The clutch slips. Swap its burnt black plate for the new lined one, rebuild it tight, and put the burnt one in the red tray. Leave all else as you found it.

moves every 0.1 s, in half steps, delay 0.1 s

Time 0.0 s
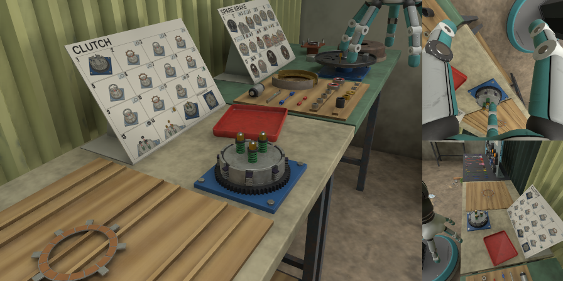C527 R587542426500600500451500413158t500410647i585472647m553573647r447573647l415472647e616413354

hold
R497500497500512500500t500504500i496501500m498497500r502497500l504501500
R491502495500532500500t500507500i493502500m496494500r504494500l507502500
R483502493500554500500t500510500i491503500m494492500r506492500l509503500
R478504489500572500500t500510500i491503500m494492500r506492500l509503500
R474504488500580500500t500508500i490503500m494492500r506492500l510503500
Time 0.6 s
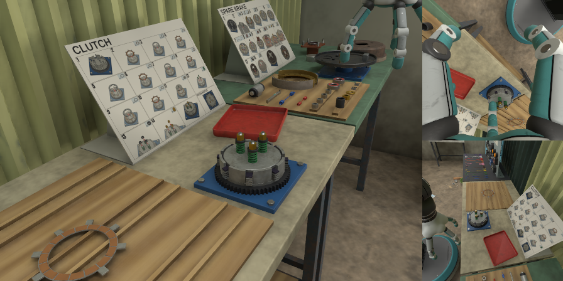C527 R585543424500600500428500430145t500419647i577475647m547565647r453565647l423475647e616413354

R471506487500582500500t500506500i490503500m494492500r506492500l510503500
R465508485500584500500t500505500i490504500m494491500r506491500l510504500
R462508482500584500500t500506500i490504500m494491500r506491500l510504500
R458510479499584502500t500507500i490504500m494491500r506491500l510504500
R455510478501582503500t500507500i490503500m493491500r507491500l510503500
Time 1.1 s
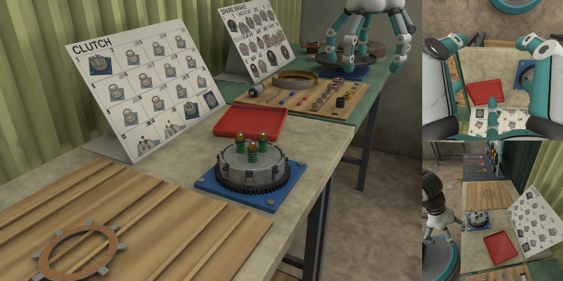C527 R575545420501600500400501500117t500430647i562480647m538552647r462552647l438480647e613414355

R453510477500582500500t500508500i489503500m493491500r507491500l511503500
R450510478500584500500t500508500i489503500m493491500r507491500l511503500
R448512478499584502500t500509500i489504500m493491500r507491500l511504500
R447514475499584502500t500508500i489504500m493491500r507491500l511504500
R447514475499584502500t500509500i489504500m493490500r507490500l511504500
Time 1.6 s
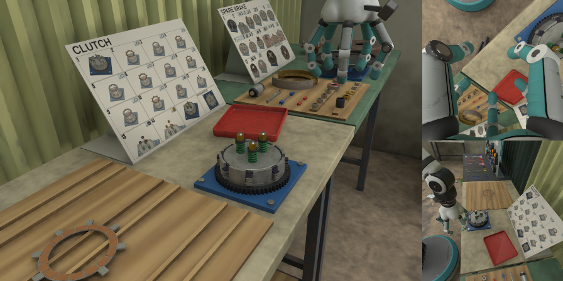C527 R562548415500600500428500570086t500443647i546485647m528539647r472539647l454485647e607415356

R447514475500582500500t500510500i489503500m493490500r507490500l511504500
R447514475500582500500t500511500i489503500m493490500r507490500l511503500
R447514475499584502500t500511499i488504499m493490499r507491499l511503499
R448514478501584503500t500511499i488504499m493491499r507491499l512503499
R451514476499584502500t500511500i488504500m493491500r507490500l512504500
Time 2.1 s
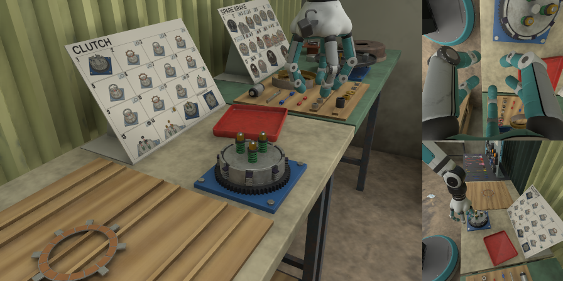C527 R547552408501600500497500600052t500459647i529491647m518525647r482525647l470490647e599418358

R451514476499584502500t500511500i493502500m497496500r506492500l510503500
R453514477500584500500t500511500i495502500m497496500r503496500l504502500
R456514480500582500500t500511500i496501500m498496500r502497500l503501500
R460514481499582502500t500506500i498501499m499498499r501498499l502501499
R464512482501584503500t500510495i482506491m489485491r511485491l518506491
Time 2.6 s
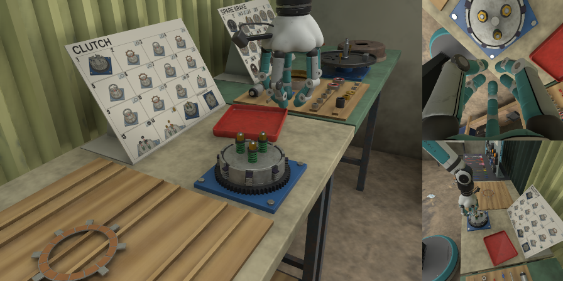C527 R533557403501600500567500574027t500476647i519494647m512517647r488516647l481494647e591421359

R467512484502584501500t500501500i499500500m499499500r500499500l501500500
R471512487500582500500t500501501i502499501m501502501r499501501l498499501
R474514488499582502500t500508496i491503494m494492494r506492494l509504494
R480514490499572502500t500500501i504499502m502502502r498503502l496499502
R485514493500556500500t500500501i501500501m501500501r499501501l499500501
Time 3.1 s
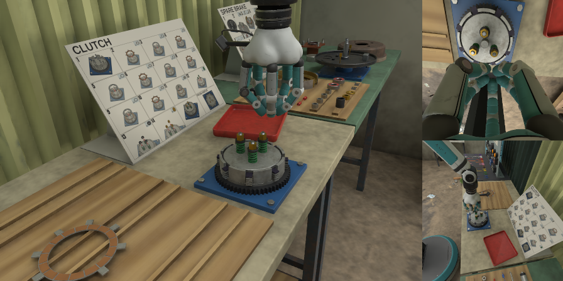C527 R525561399500600500600500507010t500484644i510496642m507510643r494509643l490496643e584425359

R493508496500534500500t500497503i508498504m504506504r495506504l492498504
R499504497t500499501
Rr498503501
Rm501501500
hold
hold
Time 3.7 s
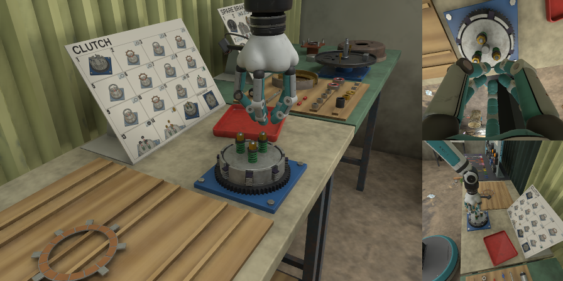C527 R523563398500600500599500487022t500481647i518494646m511515646r489515647l482494647e582426360

hold
R504496501
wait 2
R503502503500502500500
R500516513
R497530522500504500500
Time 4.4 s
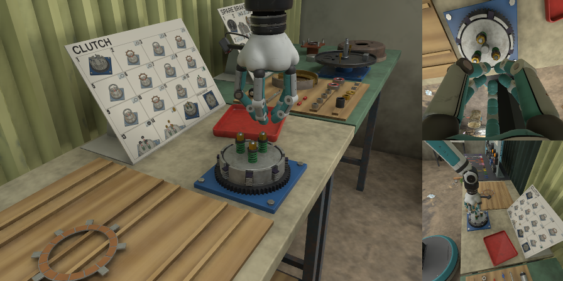C527 R523562398500600500599500486022t500481647i518494646m511515646r489515647l482494647e582426360

R496542520
R501546511
R503538505501502503500
R502526501
R502512501
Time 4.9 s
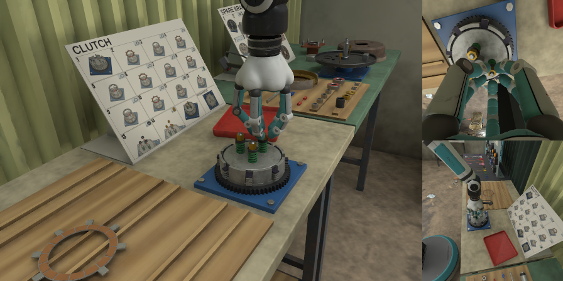C527 R522573402500600500599500484022t500481647i518494646m511515646r489515647l482494647e577432365

hold
hold
hold
R503498499500498500500t500504500i497501500m498498500r502497500l504501500
R503498499500494500500t500505500i496502500m497496500r503496500l505502500
R502498501500490500500t500505500i495502500r503496500l505502500
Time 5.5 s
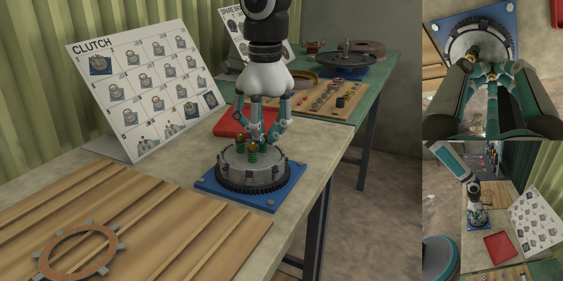C527 R522575402500600500599500484021t500482647i517494647m511515646r489515647l482494647e576433366

R502498501500488500500t500500499i495502500m497496500r503496500l506502500
R502498501500480500500t500499500i495501500m497496500r503496500l501500500
R502500501500474500500i499500500m497496500r501499500l501500499
R502500501500464500500t500503499i494502497m497497498r503496497l507503497
R502500501500456500500t500508496i488503493m494492493r507491493l513505493
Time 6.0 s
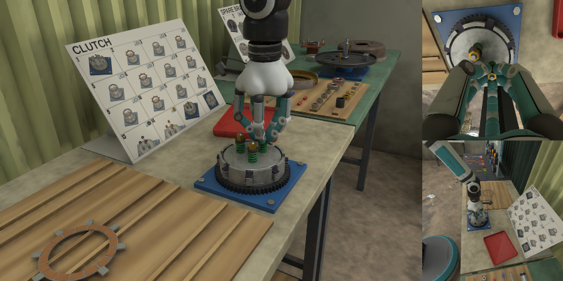C527 R522574402500600500600500500013t500483647i514496648m508511648r492511648l486495648e576433366

R503500499500446500500t500512494i483505489m491487489r511486489l519507489
R503500499500438500500t500510495i485504491m492488491r509488491l517507490
R504498499500426500500t500507496i489502494m495491494r508490493l514508491
R504498499500418500500t500508495i487501492m495489493r509490492l514510490
R504498499500408500500t500510494i484499491m495487492r511490491l515511489
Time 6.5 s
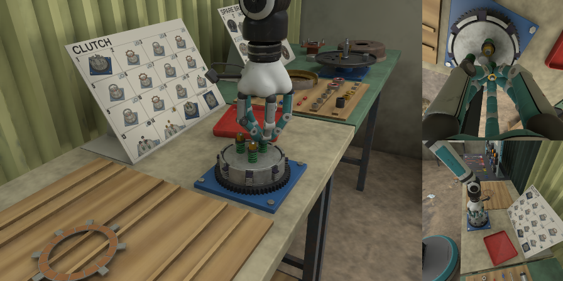C527 R522574402500600500586500550010t500486646i513500646m505511646r491509646l488493647e576433366

R502498501500400500500t500511494i481498490m494485491r512490491l515510490
R502498501498394499500t500507496i484494493m498488494r509495495l509508494
R502498501498394499500t500507496i483492492m499487493l510509493
R500498500500394500500t500509495i481490491m499485492r511495493l511511492
R501498498500392500500t500510494i479489489m497485491r512494492l512512491
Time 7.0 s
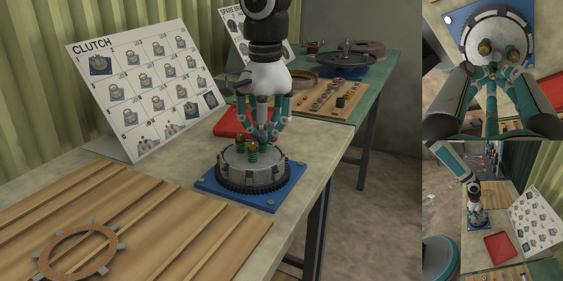C527 R522575402500600500513500599008t500486646i514505646m504511646r492507645l490495646e576433366

R501498496500392500500t500511494i478488489m496485491
R503498497500392500500
R503498497500392500500t500511494r511493493
R504498495500392500500
R504498495501392498500r511493493l514507490
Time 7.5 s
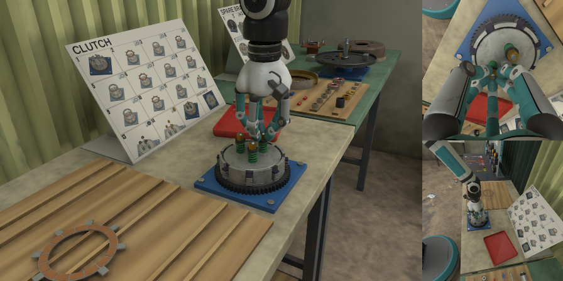C527 R522574403499600500425499566008t500486646i514503646m506510646r494508645l489498646e576433366

R506498495501394498500r511493493l516504491
R508498496499394497500l516500491
R508498496499392497500
R508498496501392498500i478494488m495486491r510494494l516498491
R509498497500394500500
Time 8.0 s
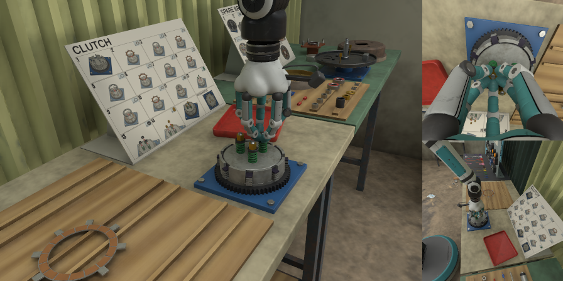C527 R521574402500600500404500473008t500486646i514499647m506510646r495509645l488502646e576433366

R509498499500394500500r509494494l516497491
R511500499501394498500
R510498501501392498500m495487492r507493494l517496491
R510498501499392497500
R510498503500394500500
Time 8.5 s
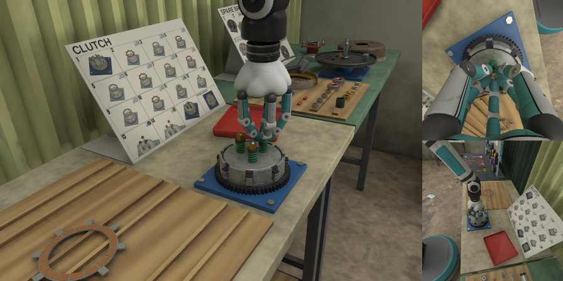C527 R521574402500600500469500405008t500486646i514499647m506510646r496510646l488500646e576433365

R510498503500394500500
R507498504500394500500t501512493m496487492r506494495
R507498504500400500500
R506498506500436500500
hold
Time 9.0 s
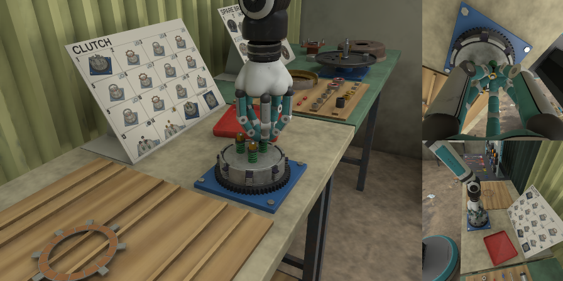C527 R522574401500600500560500420008t500485646i514499647m506509646r496510645l489498647e576433365

Rt501513493i478495487m496488493r505494496l517499490
hold
R502498501500500500500
hold
Rt501513492i477496487m497489493r504495496l517498490
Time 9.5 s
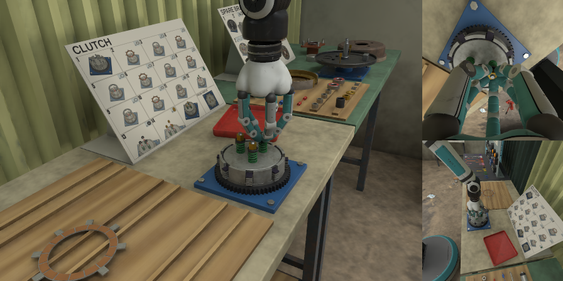C527 R522574401500600500569500427008t500485646i514499647m506509645r496509645l489497646e576433365

R503498503
R502498501500500500500t501513492m497489494r503495497
Rt501513492r503496497
Rm498489494
Rr502496497
Rt500513493i478498487m498490494r501496498l515500491
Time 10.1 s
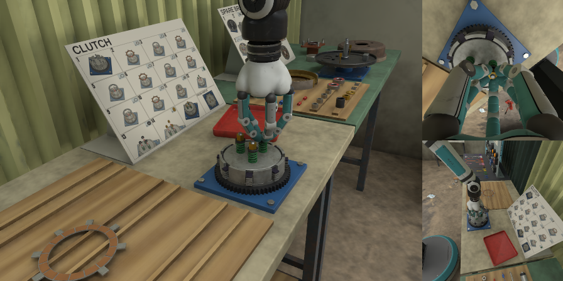C527 R522574401500600500569499428008t500485646i515499647m506509646r496509645l489497646e576433365

R503498503500502500500t500506497i490500495m500495497r499498499l508499496
R505498506500504500500t500499500i501500500m502500500r498500500l500499500
R505498506501508503500m503500500r498500500l499500500
R505498506501512503500t500499500m503500500r498500500l499500500
R503500503500526500500i501499500m502500499r498501499
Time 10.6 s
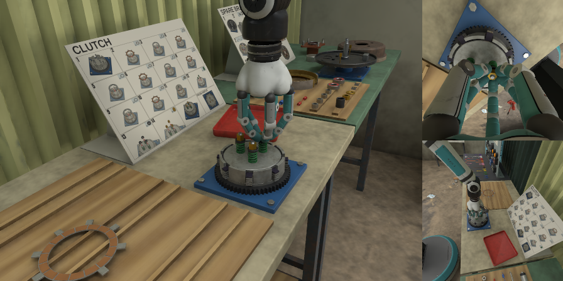C527 R522574401500600500566500425012t500483646i516500647m509510646r493510646l487496647e576433365

R503500503500542500500t500499500i502499500m502501500r499501499l500499499
R502498501500566500500t500497500i503499500m502502500r500502500l499498499
R504498501500588500500t500498500i502499500r501501500
R502498501500600500500t500500499m500501500l500498499
R502498501500604500500t500502500l501499499
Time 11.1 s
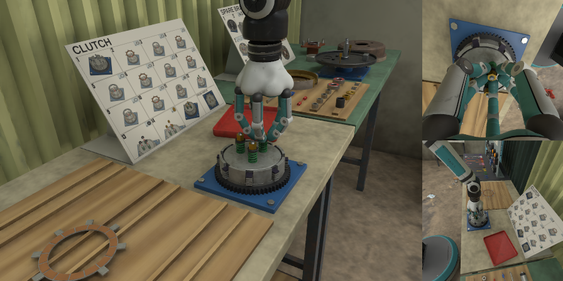C527 R522574402500600500515500401018t500481646i518498647m511512646r493513646l484495647e576433366

R502498501500606500500
R502500501500606500500m499500500l500501500
R504500501500604500500r501498499
R503498499500604500500
R503498499500604500500l501500500
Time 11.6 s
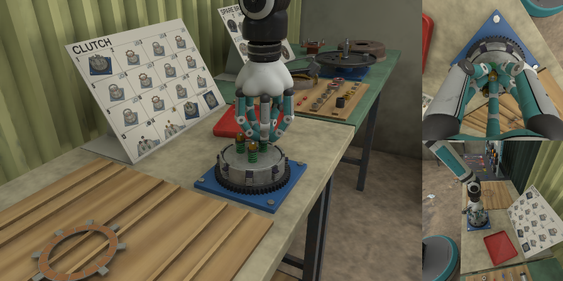C527 R522574402500600500427500432016t500483646i519498647m510513646r493514646l485495646e576433366

R502498501500604500500m499500500r501497499
R504498501500606500500
R504498501499606502500r500496499
R504498501499604502500
R504498501500604500500
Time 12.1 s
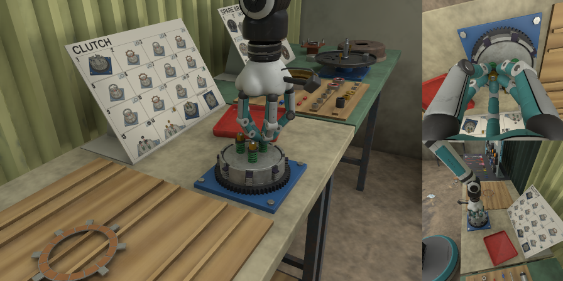C527 R522574402500600500402500521015t500483646i519498647m509513646r494513646l485495646e576433366

R503498499500606500500
R503498499500606500500
R504498499500604500500
R504500499500604500500r501496498
R502500501500606500500
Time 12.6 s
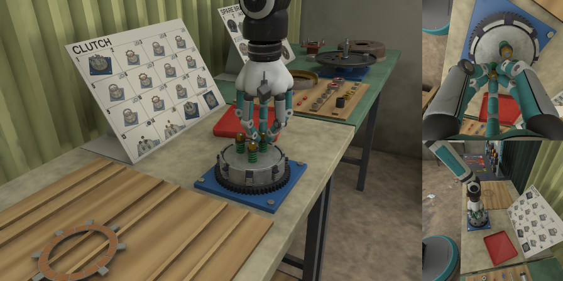C527 R522574402500600500462500592015t500483646i519498647m509513646r493512646l485495646e576433365

R502498501500606500500m499499499
R503498499499604502500
R503498499499604502500m499499500r501498499
R502498501500604500500
R500498500500604500500
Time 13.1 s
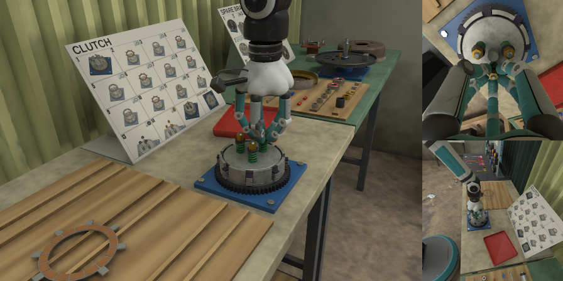C527 R522574402500600500555500584014t500483646i519498647m509512646r493511645l485495646e576433366

R500498500500606500500r501500499
R502498501500606500500
R502498501500604500500
R503498499500598500500r500499500
R503498499502562501500
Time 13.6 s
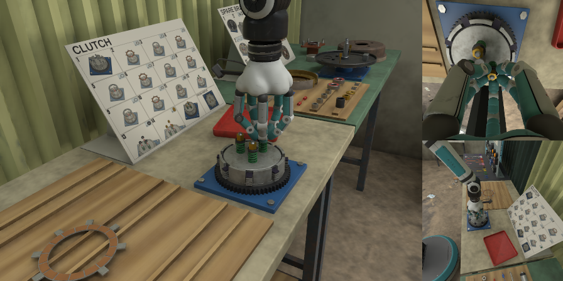C527 R522574402500600500600500503014t500483646i519498647m509512646r494512645l485495646e576433366

R502498501502522501500
R502498501500504500500r500501500
hold
Rt500501500i496498499r498500501l501500500
R502498501500496500500t500505500i493499499m498497500r500498501l504501500
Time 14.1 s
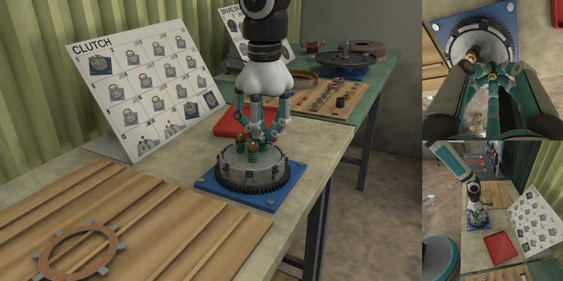C527 R522574402500600500599500484015t500483646i519498647m509512646r493512645l485495646e576433366

R502500501500494500500
R503500499500490500500t500499500i495501500m498497501r501497501l499500500
R503500499500482500500t500503498i496500498m498498499r501498499l504501498
R503500499500462500500t500509495i490502494m494492494r505492494l511503494
R503500499500440500500t500514493i484504489m491487489r509488490l517505490
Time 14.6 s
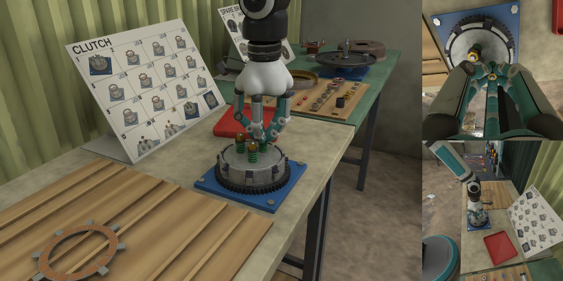C527 R522574402500600500600500496012t500485647i514497647m507511647r492510647l487496647e576433366

R503500499500418500500t500512494i485504490m492488490r509489491l515505491
R502498501500402500500t500510494i485502491m493489491r508491492l513504492
R502498501500394500500t500511494i484501491m492487491r509490492l514505492
R502498501500390500500t500512493i482502489m491485489r510488490l516505490
R503498499498390499500
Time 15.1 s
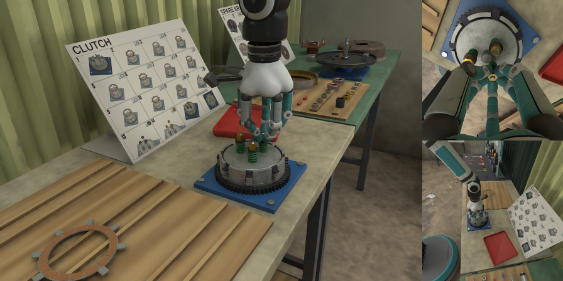C527 R522574402500600501571500571009t500487646i513498646m507511646r493509645l489496646e576433365

R503498499498392499500i482501489l515505490
R503498499500392500500
R503498499500392500500
R503498499500390500500
R503498499500390500500
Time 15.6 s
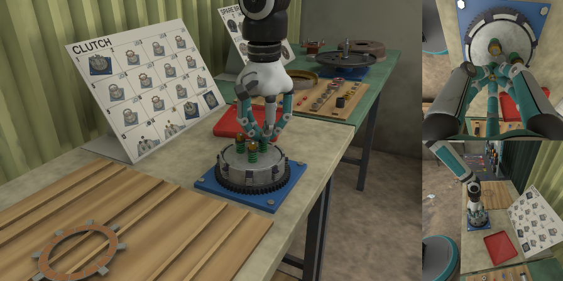C527 R522574402500600500478500598009t500487646i513498646m507511646r494510645l489497646e576433366

R503498499500392500500
R503498497500392500500
R503498497500392500500
R505498497500392500500
R505498497500392500500i481500489m492484488r511488490
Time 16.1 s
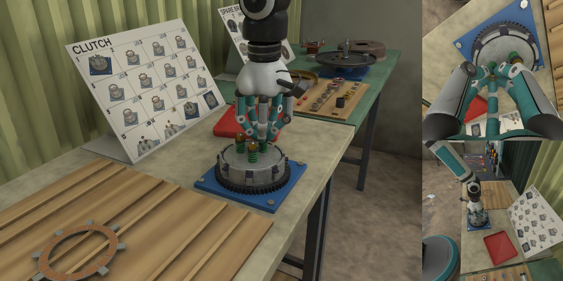C527 R522574402500600500406499534009t500487646i513498646m507511646r493510645l489497646e576433366

R505498497501390498500
R505498497501390498500
R505498497498392499500
R504498499498392499500
R504498499500392500500
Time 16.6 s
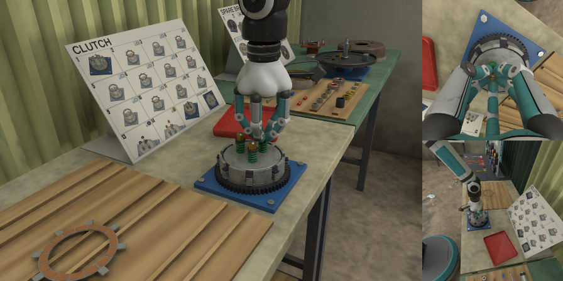C527 R522574402500600500420500439009t500486646i513497646m507510645r494510645l488497646e576433366

R504496499500392500500
R504496499500392500500
R506498500500390500500
R506498500500390500500
R504496499500392500500
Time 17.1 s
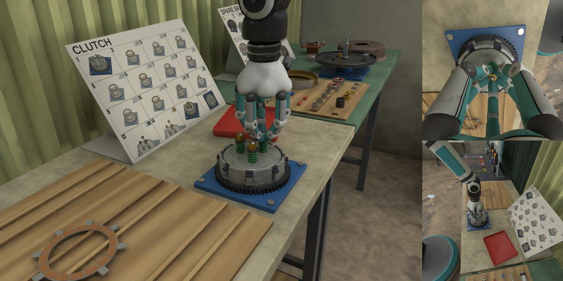C527 R522574402500600500509500400009t500486646i513497646m507510645r494510645l488497646e576433365

R504496501500392500500m492485490l516503490
R504498501500420500500
R504498501500462500500
hold
Rr510489491
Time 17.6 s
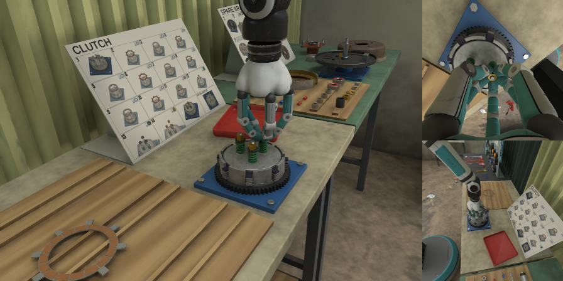C527 R522574402500600500569500427009t500486646i513497646m507510645r494510645l488496646e576433365

Ri483502490r509490492l515503491
Rt500506497i491501496m496493496r505495496l507502496
R504498501500504500500t500499500i499500500m500499500r500499500l501500500
R504498501500508500500i501500500m500501500r500501500l499500500
R504498501500512500500r500501500
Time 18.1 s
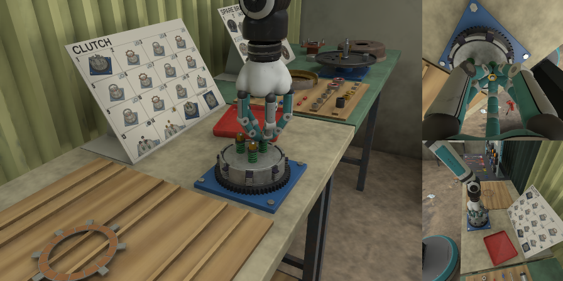C527 R522574402500600500567500426011t500484647i514497647m508510646r493510646l487496646e576433365

R504498501500526500500t500500499i501500499m501501499r500501499l500500499
R502498501500542500500t500499499i501499499r500501499l499499499
R502498501500566500500t500498499i502499499m501502499r499502499l499499499
R502498501500588500500i502499500m501502500
R502498501500600500500t500499500r499501500l500499499
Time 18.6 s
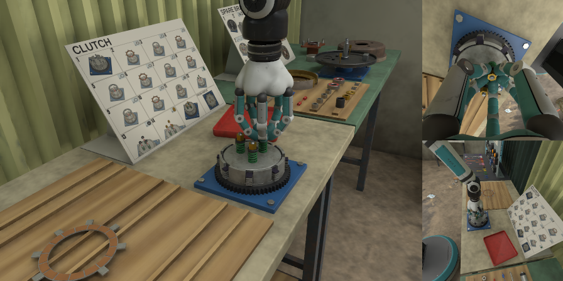C527 R522574402500600500533500406015t500482646i516496645m509512645r492512645l484496646e576433365

R502500501500604500500
R502500501500606500500l500499500
R502498501499606502500
R502498501499604502500l500500501
R504498501500604500500
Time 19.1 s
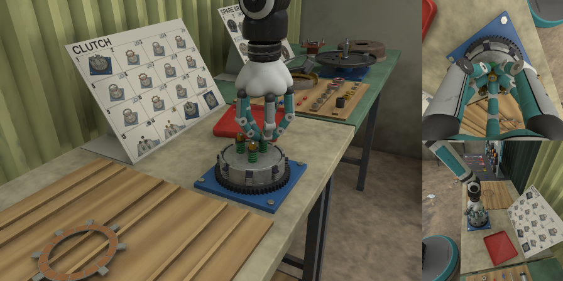C527 R522574402500600500441500419017t500482646i516496646m509513645r492513645l484495646e576433366

R502498501500604500500
R503498499500604500500
R503498499500606500500
R502498501500606500500m501501501r499500501l499500500
R502498501500604500500
